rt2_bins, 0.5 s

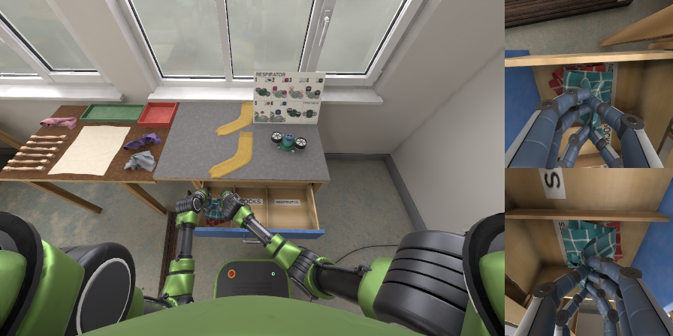R 442 161 708, 8 36 -93, -99 -6 -11, 0, tips 0 -6 145, 12 7 147, -12 5 148. L 445 228 707, 9 -6 -99, 98 -15 10, 0, tips 0 5 145, 12 -6 146, -12 -3 147. Base. Head 0 57. Camera 102 1 1601, 54 0 -84, 0 -100 0

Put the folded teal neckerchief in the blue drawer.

0 140 128 110 129 111 128 255 128 128 128 128 128 128 128 128 128 139 128 109 124 111 128 255 128 128 128 128 128 128 128 128 128 128 128 128 128 128
